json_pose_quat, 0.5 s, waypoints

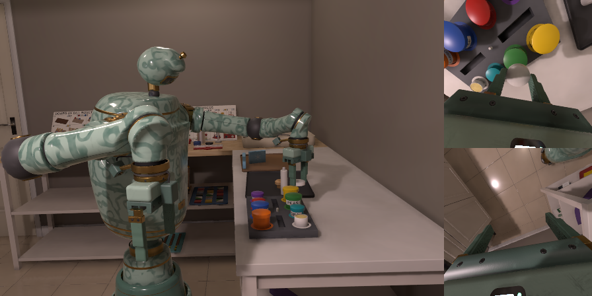R 341 -563 192, 1 -1 -100, -1 100 -1, 110. L 549 117 125, 0 1 -100, 58 81 1, 47. Base. Camera 655 -1161 490, -28 94 -19, 96 28 -4
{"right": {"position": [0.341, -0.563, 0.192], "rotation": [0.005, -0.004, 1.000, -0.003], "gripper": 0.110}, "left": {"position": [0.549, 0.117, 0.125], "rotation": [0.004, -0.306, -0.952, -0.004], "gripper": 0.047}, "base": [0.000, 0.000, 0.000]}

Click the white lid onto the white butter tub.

{"right": {"position": [0.342, -0.563, 0.192], "rotation": [-0.001, -0.004, 1.000, 0.002]}, "left": {"position": [0.564, -0.005, 0.109], "rotation": [0.001, -0.307, -0.952, 0.000], "gripper": 0.037}}
